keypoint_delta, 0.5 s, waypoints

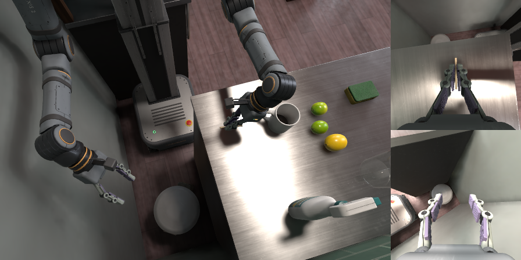R -205 715 55, 50 78 -39, -28 -28 -92, 62. L 116 747 262, -43 89 -14, -17 7 98, 3. Camera 1723, 0 95 31, 100 0 0

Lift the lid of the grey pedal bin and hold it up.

R529606557527431413563410499 L459531559409401441412397452
